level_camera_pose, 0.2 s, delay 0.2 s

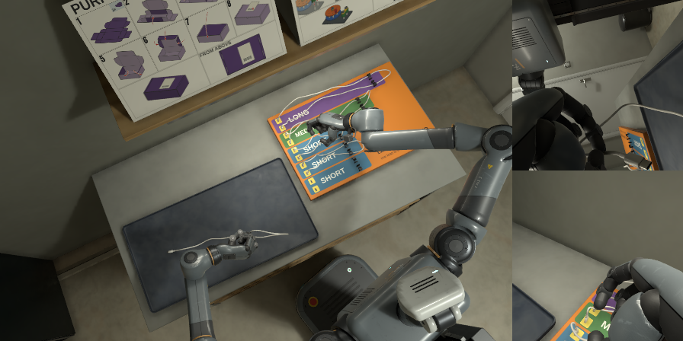R 141 1329 514, -38 87 -32, -65 0 76, 13, tips 17 26 107, 26 67 109, 6 44 75, -13 40 67. L -94 1367 191, 41 42 81, -91 13 40, 0, tips 18 -38 108, 24 -50 109, 6 -45 63, -14 -43 56. Base. Camera 1508, -5 96 29, 100 5 0
R535832378462587468435500576013t500500500i500500500m500500500r500500500 L477842298541542581409513540000t500500500i500500500m500500500r500500500 B500500500

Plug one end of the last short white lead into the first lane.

Ri501500500 L476844299541548578409511541000t501491496i499509494r500501501
